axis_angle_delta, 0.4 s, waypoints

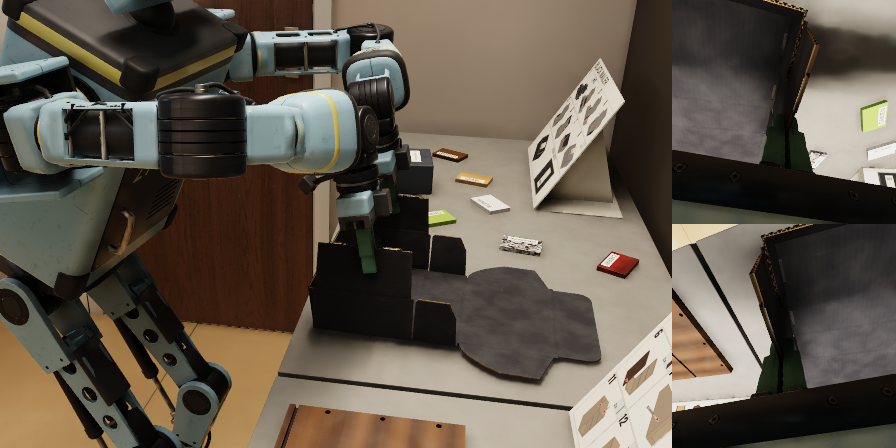R 502 -77 136, 22 -11 -97, -10 99 -13, 2. L 480 155 136, 19 16 -97, -11 98 14, 2. Base. Camera 762 -1033 669, -28 86 -43, 95 32 1

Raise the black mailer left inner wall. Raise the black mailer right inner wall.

right position: 0.3 -3.0 -1.1; rotation: -0.99 -0.10 0.03 5.4; gripper: 0.0
left position: -0.3 3.1 -1.0; rotation: 0.99 0.14 0.08 5.2; gripper: 0.0
base: 0.0 0.0 0.0
